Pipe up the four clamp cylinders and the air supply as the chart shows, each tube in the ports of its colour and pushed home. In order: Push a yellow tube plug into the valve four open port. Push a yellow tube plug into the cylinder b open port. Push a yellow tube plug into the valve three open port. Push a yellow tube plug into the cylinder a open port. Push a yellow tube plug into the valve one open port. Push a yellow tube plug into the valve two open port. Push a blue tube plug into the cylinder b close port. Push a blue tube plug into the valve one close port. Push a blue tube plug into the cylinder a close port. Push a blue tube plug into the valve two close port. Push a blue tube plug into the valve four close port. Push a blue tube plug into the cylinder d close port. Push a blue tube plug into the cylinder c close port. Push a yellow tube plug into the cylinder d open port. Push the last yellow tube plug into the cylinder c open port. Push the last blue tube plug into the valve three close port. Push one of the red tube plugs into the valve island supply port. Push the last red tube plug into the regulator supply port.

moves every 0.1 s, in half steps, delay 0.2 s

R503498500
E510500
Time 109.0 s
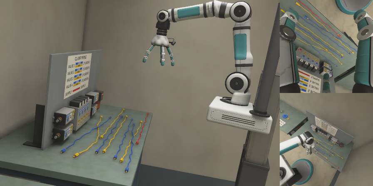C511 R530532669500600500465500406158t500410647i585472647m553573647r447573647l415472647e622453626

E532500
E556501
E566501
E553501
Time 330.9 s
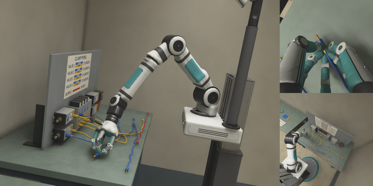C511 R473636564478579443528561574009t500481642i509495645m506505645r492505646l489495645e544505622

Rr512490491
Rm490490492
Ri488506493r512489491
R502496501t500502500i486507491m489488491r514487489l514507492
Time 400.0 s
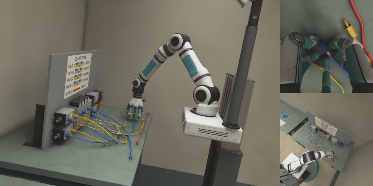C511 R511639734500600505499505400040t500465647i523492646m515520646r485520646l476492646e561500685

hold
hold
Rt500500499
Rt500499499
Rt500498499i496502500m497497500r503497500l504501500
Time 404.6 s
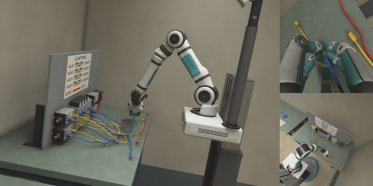C511 R510626732499568573499573432005t500480642i511495646m505502642r496504643l489497645e555496666

R474434472468466505500
R468446467467458507500
R464462468471456508500
R467476472479460508500
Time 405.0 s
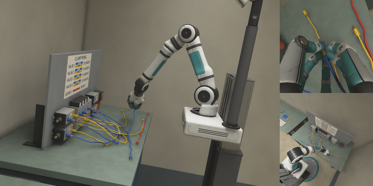C511 R505615726482580558513560421005t500480642i511495646m505502642r496504643l489497645e572485661

R471484479488466509500
R476490482491470511500
R479492483492472510500
R474492480495468512500
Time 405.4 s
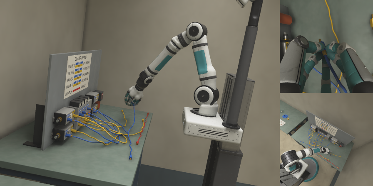C511 R497611720462583540532552421005t500480642i511495646m505502642r496504643l489497645e578483660

R462492475496458518500
R457492470500452523500
R460496474506458523500
R462498481511464524500
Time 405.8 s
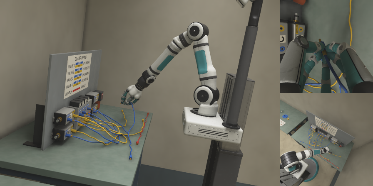C511 R488610714442577525547557433005t500480642i511495646m505502642r496504643l489497645e579483661

R460500482513466524500
R451504480520464528500
R438506479529464531500
R427512483538466531500
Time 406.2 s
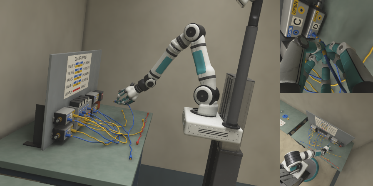C511 R477610709423562516550574455005t500480642i511495646m505502642r496504643l489497645e574486666

R424514488536472527500
R432514496524482520500
R451512501511492511500
R475506501503496503500
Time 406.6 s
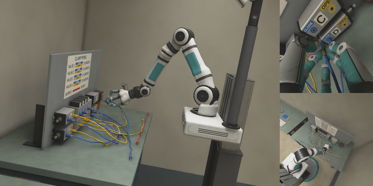C511 R461612708412545513542589481005t500480642i511495646m505502642r496504643l489497645e560494672

hold
hold
hold
hold
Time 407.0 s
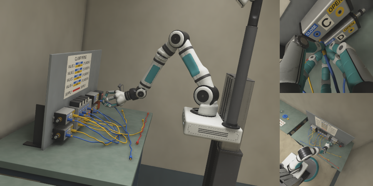C511 R460613708411544513542589482005t500480642i511495646m505502642r496504643l489497645e558496673

R488496501501500502500
R475494501
R476496502
R486496502
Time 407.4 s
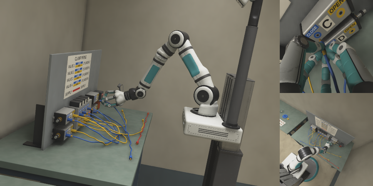C511 R457613708411543513541589482005t500480642i511495646m505502642r496504643l489497645e556497673

R494498500
R496498499
R494500502
R494500502
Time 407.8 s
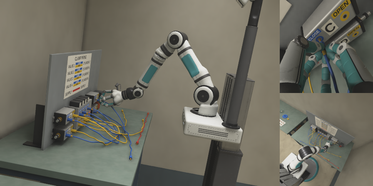C511 R454612708411543513541589482005t500480642i511495646m505502642r496504643l489497645e555498673

R496498501
Ri461514460m477473465r522472465
hold
hold
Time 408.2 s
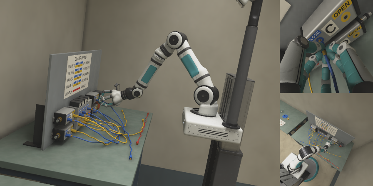C511 R453613708411543513541589482005t500480642i511495646m505502642r496504643l489498645e555498673

R494496502l539511461
R490496501
R486496502t500522485l539510462
R486496502l539511461
R484494502
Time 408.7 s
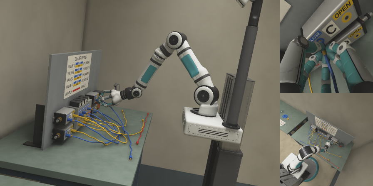C511 R452613708411544513541589482005t500480642i511496646m505502643r496504643l490498645e554499673

R480496503
R478496504
R478496504
hold
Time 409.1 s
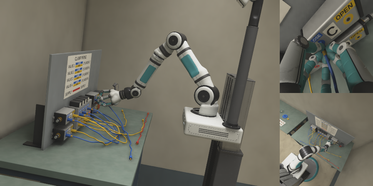C511 R450613709411544513541589482005t500481642i511496646m505503643r496504643l490499645e553499673

hold
R484496502t500516490i468511472m481478475r517477475l532508473
R486496504t500506497i487504493m493491493r507491493l512503493
R490496503t500499500i499500500m500499500r501500500l500500501
Ri500500499m500500499r500501500l500499500
R492496502t500499500i500500499m500500499r500500499l500499499
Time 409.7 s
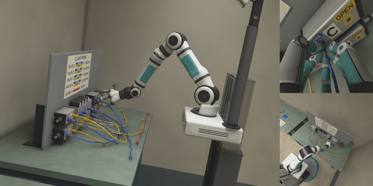C511 R450613709411544513541589482006t500480642i512496647m505504643r495505644l489499645e553499673

R496498501t500499500l501499498
Rt500497501i501500499m500501499r499501499l499499499
Rt500490502i506499499m503506500r495506500l494498499
Rt500486504i509498500m506511502r492510502l491496500
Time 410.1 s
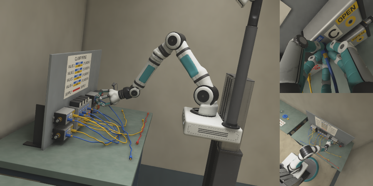C511 R449612709411543513541589482011t500478642i514494647m508506644r494507644l486497646e553500673

Ri511497500m508514502r491513502l489495500
Rt500490504m507512502r493511502l492496501
R501496502t500489504i505499500l495498501
Rt500488504m502504501
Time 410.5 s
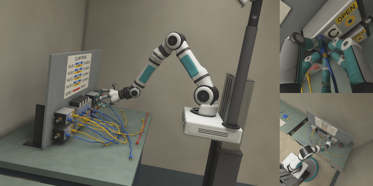C511 R449613709411543513541589482033t500471643i523492646m514517645r487518645l477493646e553500673

Rt500488504
R498496501t500487504
Rt500486504
Rt500486504
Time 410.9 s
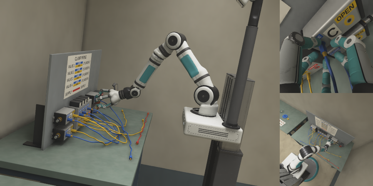C511 R450613709411543513541589482042t500468645i526491646m516522646r484522646l474492647e553499674

R498494501t500485504
R502490501
R509488502t500485504
R516486500
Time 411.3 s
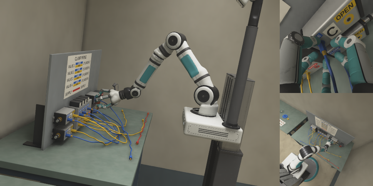C511 R451612709411543513541589482046t500463647i526491646m516522646r484522646l474492647e554499673

R527484499
R534474497t500501500
R539462498t500510498
R537446500t500513497
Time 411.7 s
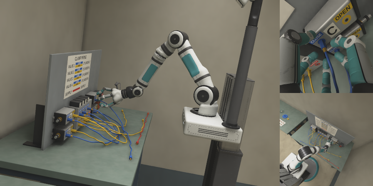C511 R456609708411543513541590482053t500453649i526491646m516522646r484522646l474492647e558495672

R541440505500502500500t500510498
R554444516499508498500t500506499
R563454535498516492500t500504500
R561468564496530485500t500503500
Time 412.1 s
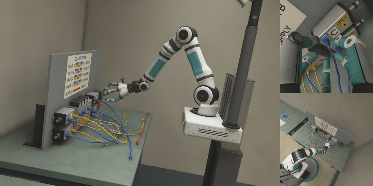C511 R467596711412544516541589480044t500466647i526491646m516522646r484522646l474492647e570487667

R553480587492540477500t500503500
R542490601486548473500t500503500
R535498606481552470500t500503500
R531502606477554469500
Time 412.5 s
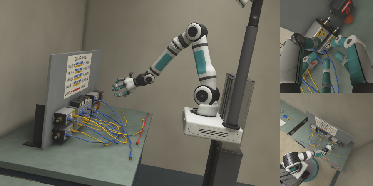C511 R477593727426557534546581464041t500470647i527491646m516522646r484522646l474492647e579483663

R526506605475554469500
R522510598472552472500
R518510590471548477500
R514514581472544481500
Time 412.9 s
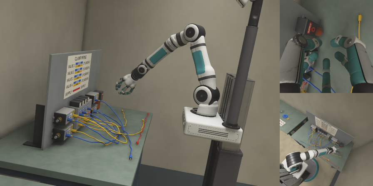C511 R483596749456578544541562433040t500472647i527491646m517522646r484522646l474492647e574486669

R512518573472540483500
R512520565475536486500
R511520561476534488500
R509522558476532490500
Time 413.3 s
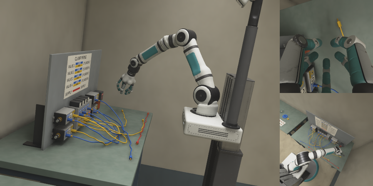C511 R486600765479591536524541412040t500472647i527491646m516522646r484522646l474492647e565495681

R507526556479528491500
R508530552479526493500
R507534548480524495500
R506538544482522495500
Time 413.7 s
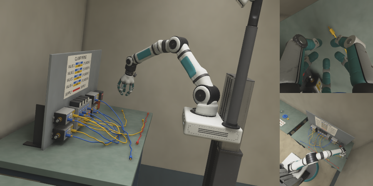C511 R489607779494598521504522402040t500472647i527491646m516522646r484522646l474492647e558508693

R505544540482518496500
R505550534482516496500
R504554528485514498500
R502554516491510498500
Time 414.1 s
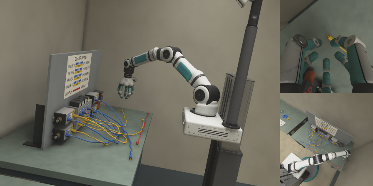C511 R489616786499600510492509401040t500472647i527491646m516522646r484522646l474492647e553525705

R502544508495504497500
R501522502
hold
hold
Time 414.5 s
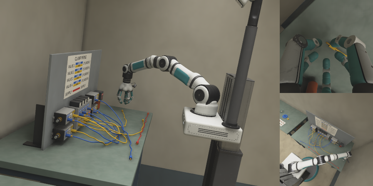C511 R489626789501600504488504401040t500472647i527491646m516522646r484522646l474492647e551537709

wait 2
R501498496
R499496496
R499496496
hold
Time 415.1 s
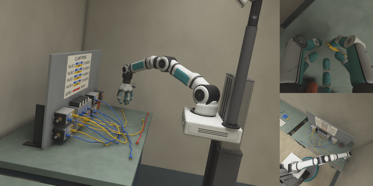C511 R489626789501600504488504401040t500472647i527491646m516522646r484522646l474492647e551536709

hold
Rt500495500i497501500m498498500r502497500l503501500
Rt500494500
hold
hold
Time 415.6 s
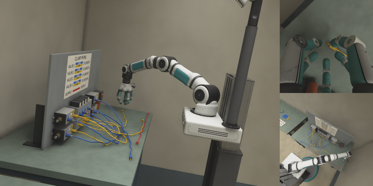C511 R489626788501600504488505401040t500469647i525492647m516522646r484521646l475492647e551536709

Rt500499500
hold
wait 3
R502498479502486501500
R502498460502472501500
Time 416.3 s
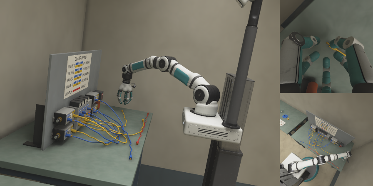C511 R489626788501600504488505401040t500465647i524492646m515520646r486520646l477493647e551536709

R502496448500464500500
R503498449500464500500
R503498466500478500500
hold
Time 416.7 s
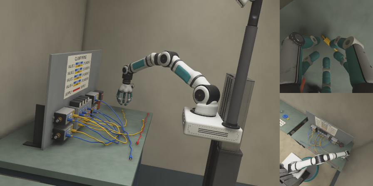C511 R489626779499600505512505401040t500465647i524492646m515520646r486520646l477493647e552526704

hold
hold
R502520501500498500500
R502542501
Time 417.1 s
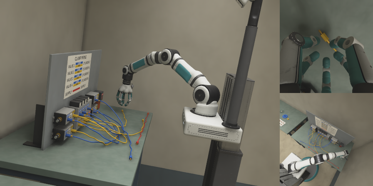C511 R489626778499600505515505401040t500465647i524492646m515520646r486520646l477493647e552525703

R502548501500498500500
R502536499
R502526499
R501518498
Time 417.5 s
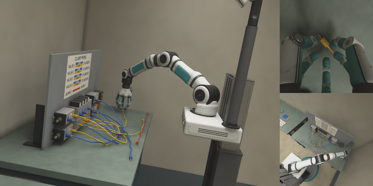C511 R489635778499600505516505401040t500465647i524492646m515520646r486520646l477493647e551529705

R501512498
R501508498
R501504498
hold
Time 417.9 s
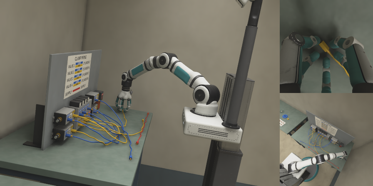C511 R489639778499600505516505401040t500465647i524492646m515520646r486520646l477493647e550531706

hold
Rt500501499
Rt500502499
hold
